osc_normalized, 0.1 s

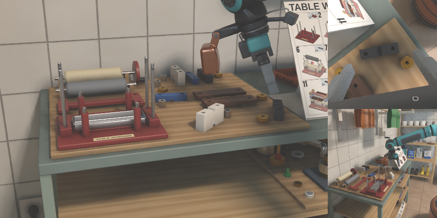R 705 23 856, -18 -30 -94, -87 50 1, 98. Camera -106 592 1149, 88 -32 -35, -35 -94 -1

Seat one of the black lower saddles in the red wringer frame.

[-0.001, -0.014, -0.017, 0.000, 0.000, 0.000, -0.79]
